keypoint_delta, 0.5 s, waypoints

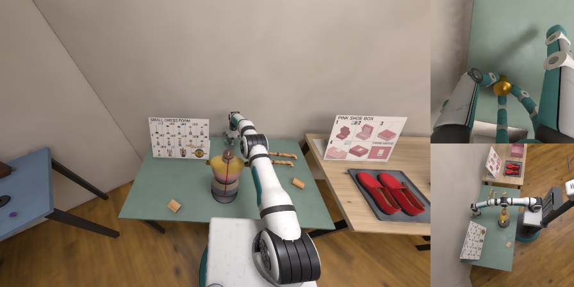R 132 862 762, 0 100 0, -63 0 -78, 29, tips 0 -23 146, 104 -34 136, 14 18 146, -13 17 146, -105 -34 136. Base. Camera 897, 0 76 65, 100 0 0

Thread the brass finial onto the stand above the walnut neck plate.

R491397470489501487512500508t500515493i488504508m492488494r508489494l511504507 B500500500
